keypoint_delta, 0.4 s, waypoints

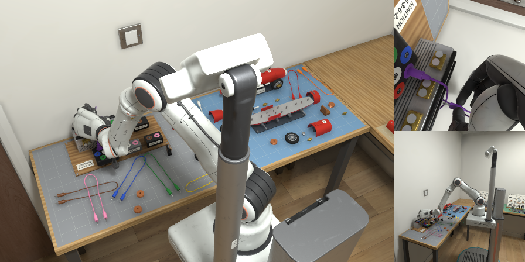R -395 1146 1164, 6 37 93, -100 -4 8, 0, tips 24 52 155, 26 78 157, 9 62 98, -14 58 88, -31 57 79. Base. Camera 1269, -1 73 69, 100 1 0

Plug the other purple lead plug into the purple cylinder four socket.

R500516500500500499500500499t501504498i501497497m500500500r500500500l500500500
